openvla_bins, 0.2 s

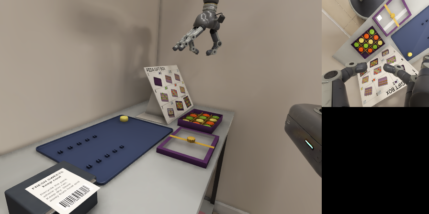R 190 -243 820, -11 96 27, -94 -1 -34, 39, tips 0 -32 158, 30 125 157, 0 30 160, -30 124 157. Base. Camera 1156, 6 -96 -29

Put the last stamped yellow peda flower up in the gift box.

102 126 125 127 155 137 67 128 128 128 128 128 128 128 128 128 128 128 128 128 128 128
